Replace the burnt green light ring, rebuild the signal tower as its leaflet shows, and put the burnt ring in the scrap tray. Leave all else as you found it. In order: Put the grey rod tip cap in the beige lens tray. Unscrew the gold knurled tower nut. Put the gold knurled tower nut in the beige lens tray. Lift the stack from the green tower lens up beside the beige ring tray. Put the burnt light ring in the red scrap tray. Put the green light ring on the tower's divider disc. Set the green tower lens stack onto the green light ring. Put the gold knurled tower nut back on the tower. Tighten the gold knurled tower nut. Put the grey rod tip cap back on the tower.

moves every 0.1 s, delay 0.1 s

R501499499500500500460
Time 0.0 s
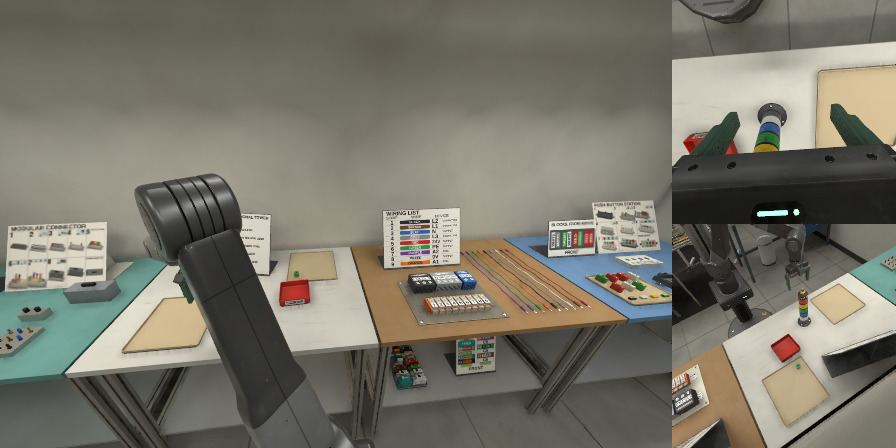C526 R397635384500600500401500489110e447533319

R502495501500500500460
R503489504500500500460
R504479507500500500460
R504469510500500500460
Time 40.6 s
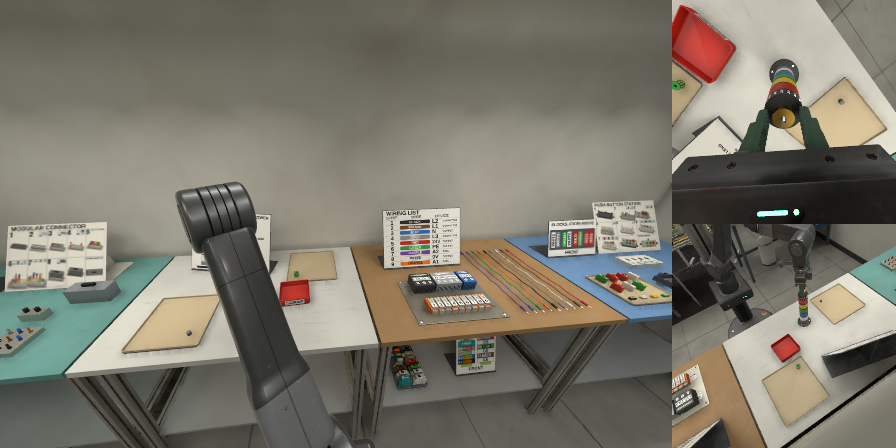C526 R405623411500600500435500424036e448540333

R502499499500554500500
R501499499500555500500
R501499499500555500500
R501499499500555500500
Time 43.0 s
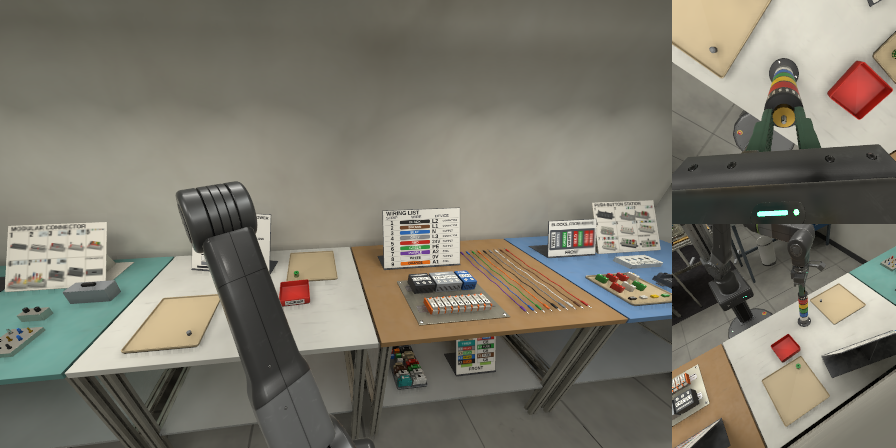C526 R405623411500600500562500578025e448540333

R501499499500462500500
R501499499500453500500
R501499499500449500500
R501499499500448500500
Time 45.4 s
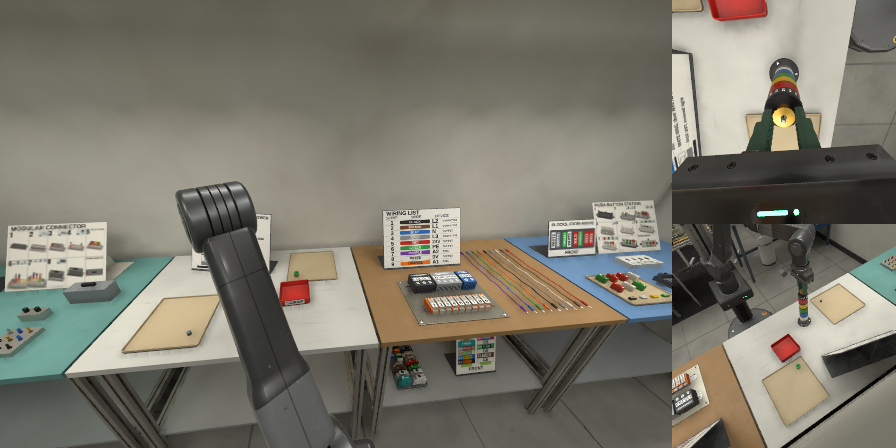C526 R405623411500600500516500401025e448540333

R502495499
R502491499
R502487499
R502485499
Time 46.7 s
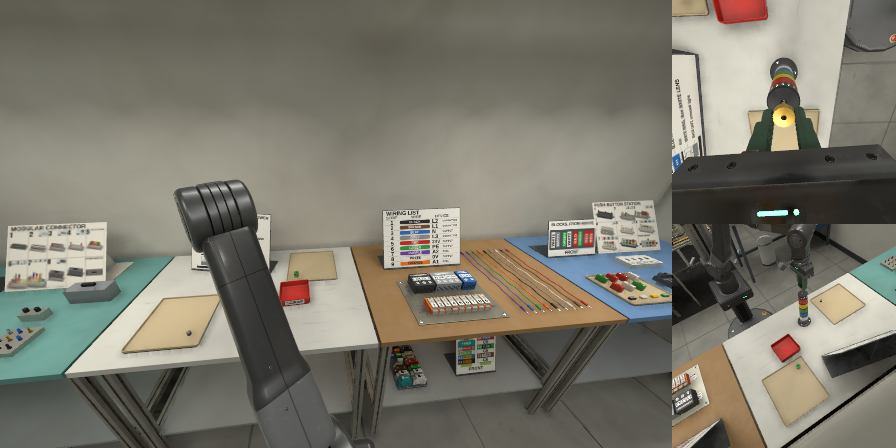C526 R404615411500600500514500401025e449539332

R470504497500515501500
R467512497500517501500
R467519497500518500500
R469525496500519500500
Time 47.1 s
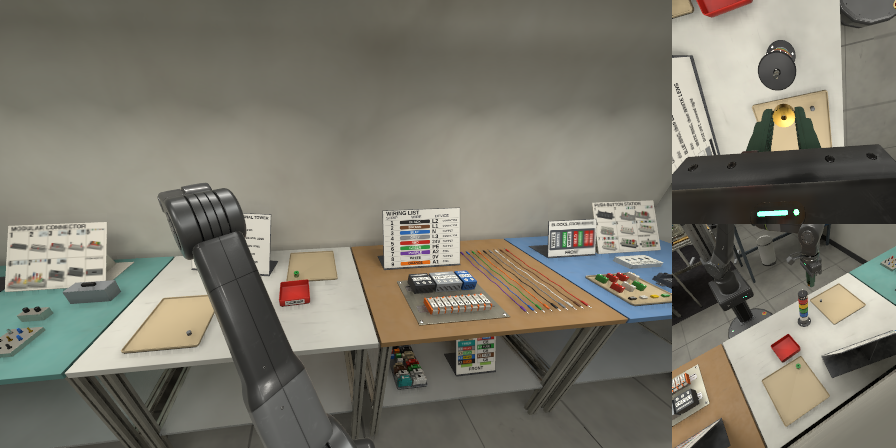C526 R394617411500600500496500400025e442544334

R472528496500519501500
R476530497500518501500
R478532498500518501500
R479533498501519500500
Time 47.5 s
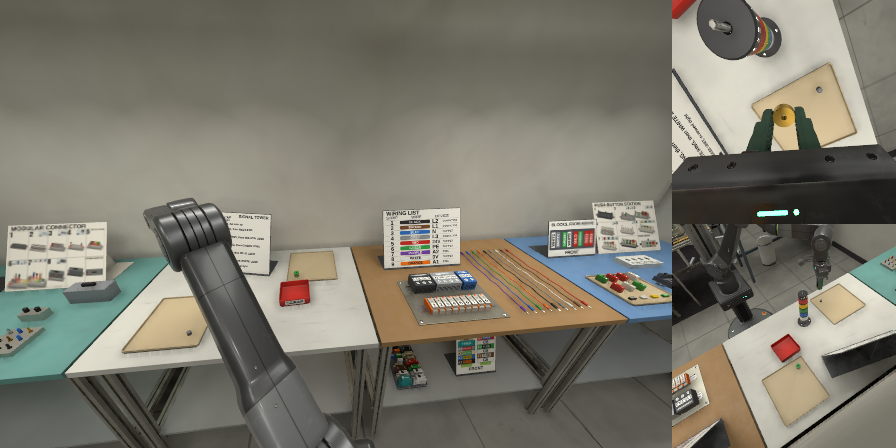C526 R380628410500600500468500405025e433552336

R481534497501519500500
R483535497500518501500
R485535498500518501500
R485536498500519500500
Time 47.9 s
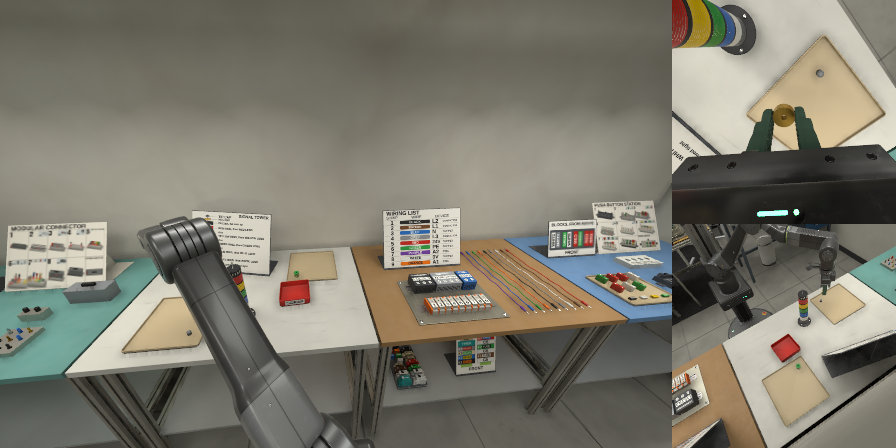C526 R371644409500600500443500418025e425560339

R486537498500519500500
R488537498500518500500
R490537498500518501500
R492535498501517501500
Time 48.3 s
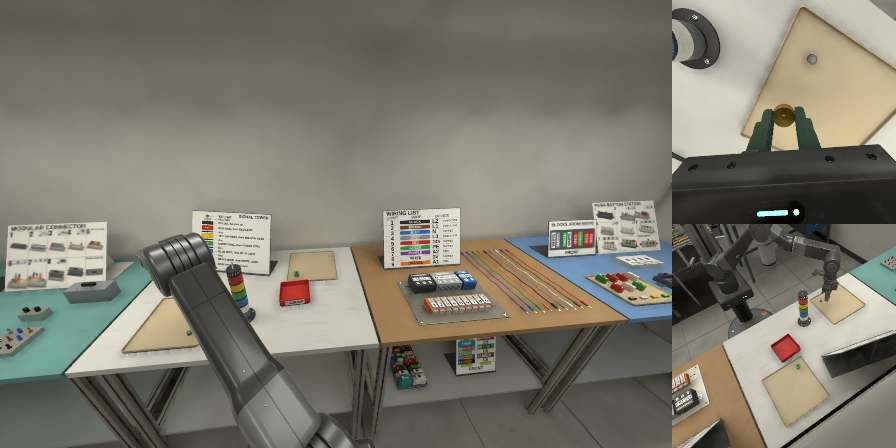C526 R364663408500600500420500440025e418571342

R494531499501515500500
R498527499500509500500
R500524499
R501517500
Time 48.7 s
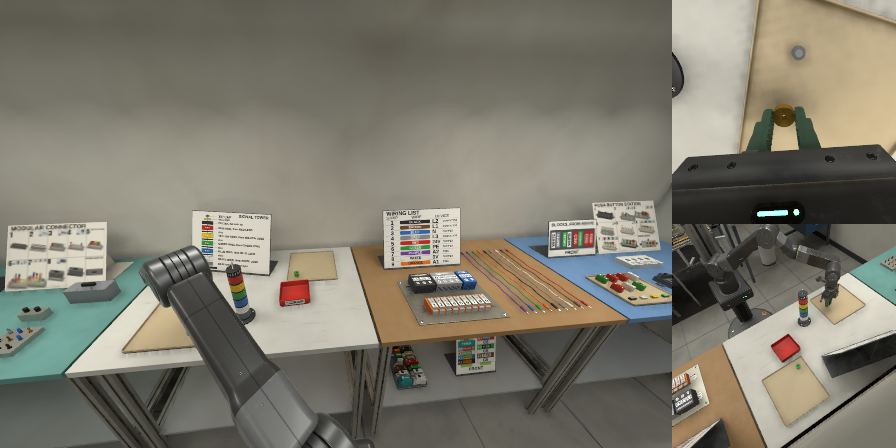C526 R361677408500600500409500459025e414579344

R501511499500500500519
R501504499
hold
hold
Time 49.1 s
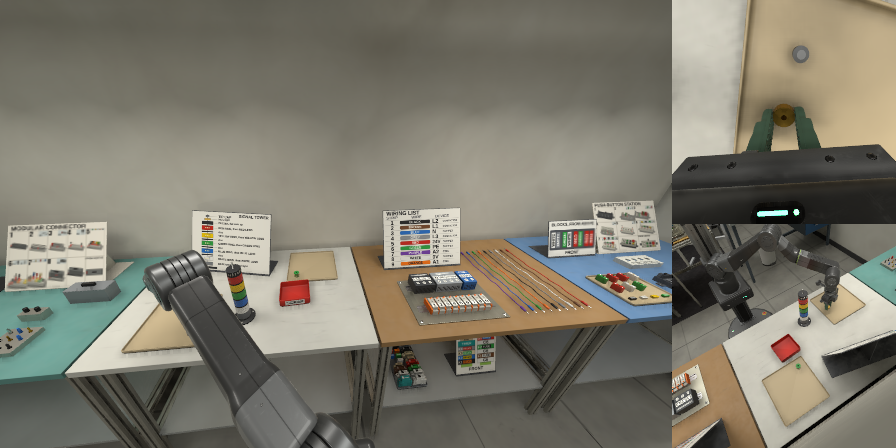C526 R361683408500600500409500459025e413582344

hold
hold
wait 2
R501490500
R501481499500501500500
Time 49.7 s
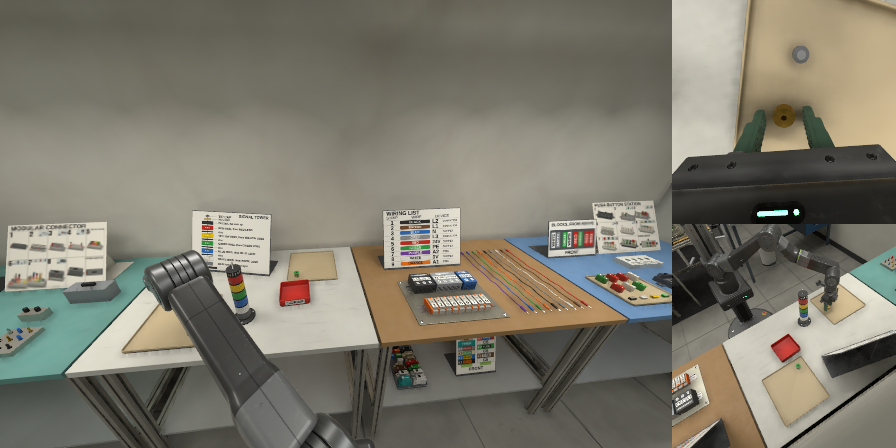C526 R361683408500600500409500459044e413582344

R503471499498506500500
R505465499496511499532
R507460499494514498500
R509458499493516498500
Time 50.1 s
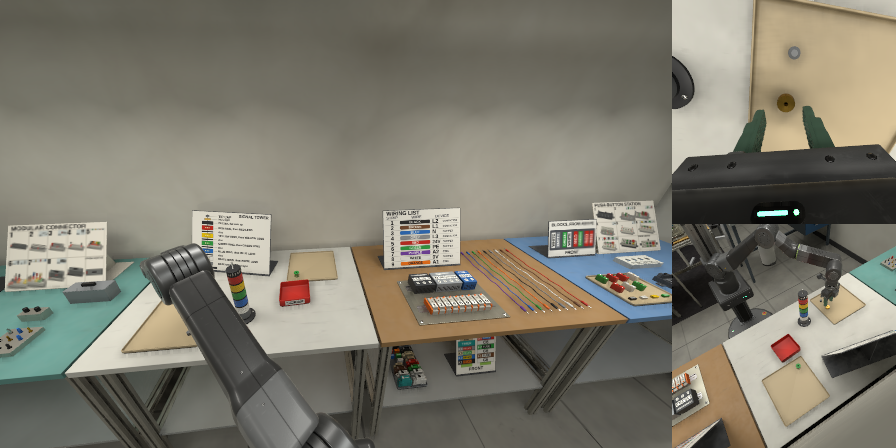C526 R362670408501600496405499470044e415577344

R512457499493517498500
R513457498493517499500
R514458498493517500500
R514458499493517500500
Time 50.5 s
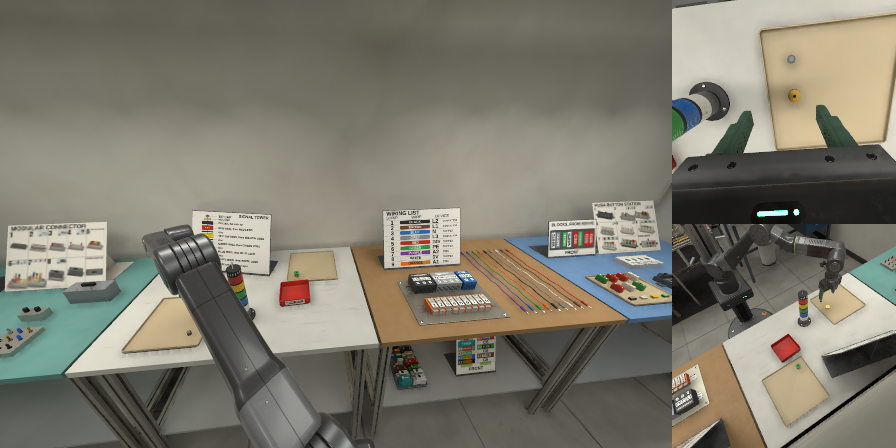C526 R366654408501599486400500492076e420572345

R515458498492517500500
R516458499493517501500
R517459499493517501500
R517459498493517502500
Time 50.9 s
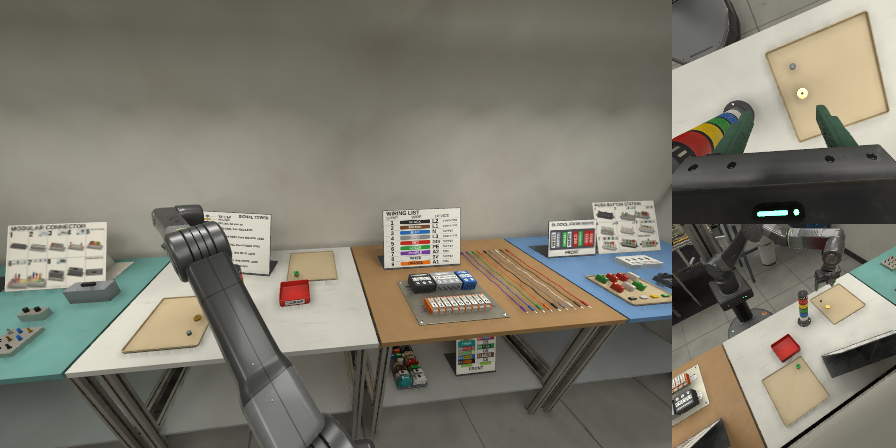C526 R372636407495597476402499518076e427565345

R518460498493516502500
R520460499493516502500
R521461499493517503500
R523462499494517504500
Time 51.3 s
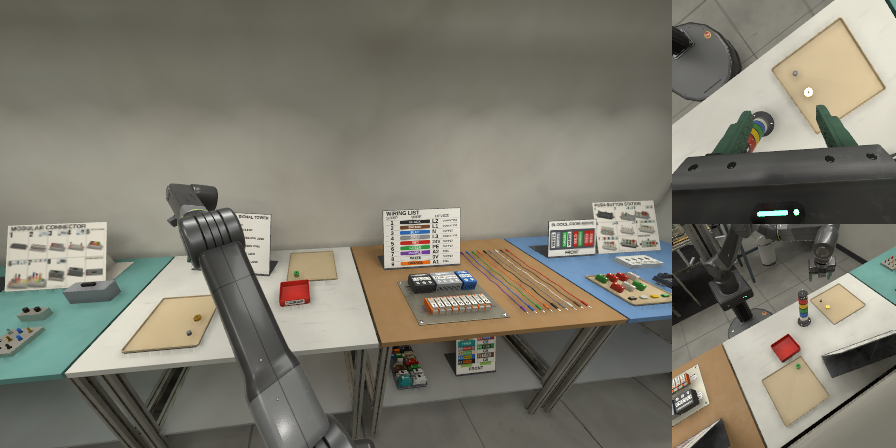C526 R379618407485594469410500543076e436557345

R526464499494517504500
R528467499494517504500
R533474500494517505500
R538483500495517505500
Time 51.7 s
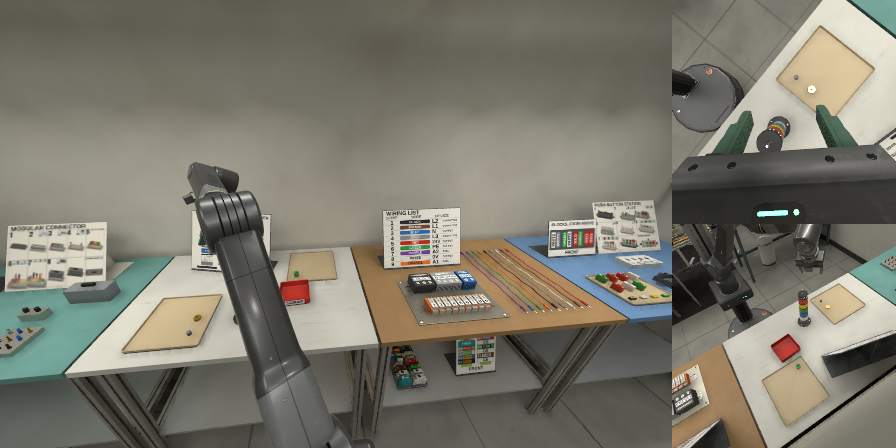C526 R392601407469589466426500567076e448547343

R539499500496516505500
R536514500496516506500
R531526500496517506500
R526533500496517506500
